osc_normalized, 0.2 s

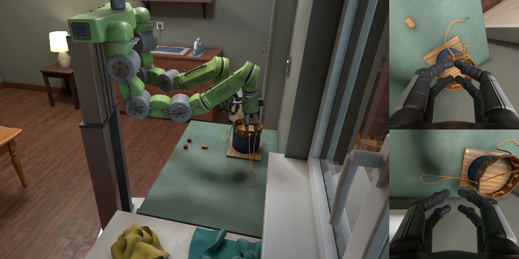R 599 -166 1026, 14 11 -98, 10 99 13, 14, tips 19 -15 147, 18 15 147, -18 15 147, -18 -15 147. L 529 5 1017, 28 20 -94, 63 70 33, 0, tips 19 6 146, 18 -7 145, -18 -8 147, -18 9 146. Base. Camera 381 -1290 1638, -2 87 -49, 100 3 0

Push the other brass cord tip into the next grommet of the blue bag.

[-0.012, 0.048, 0.027, 0.044, 0.074, -0.387, 0.77, 0.000, 0.000, 0.000, 0.000, 0.000, 0.000, 0.000, 0.000, 0.000, 0.000, 0.000, 0.000, 0.003, -0.028, -0.029, -0.148, -0.161, 0.170, 1.00, 0.000, 0.000, 0.000, 0.000, 0.000, 0.000, 0.000, 0.000, 0.000, 0.000, 0.000, 0.000, 0.000, 0.000, 0.000]
